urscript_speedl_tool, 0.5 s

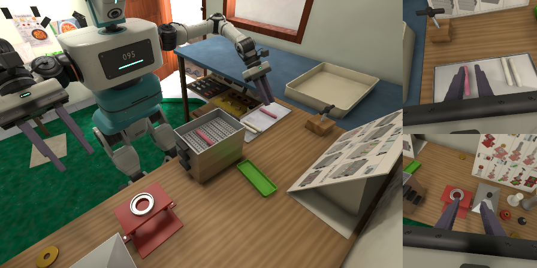R -290 329 288, 51 74 -43, -64 0 -77, 52. L 287 512 755, 41 77 -49, -77 0 -64, 25. Base. Camera 600, -2 68 73, 100 3 0

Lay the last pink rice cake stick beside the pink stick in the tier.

speedl(in_tool([0.000, 0.000, 0.000, 0.00, 0.00, 0.00]), a=5) # right
rq_move(152) # right
speedl(in_tool([-0.031, -0.032, 0.036, 0.00, 0.00, -0.01]), a=5) # left
rq_move(206) # left
set_base([0.000, 0.000, 0.000])
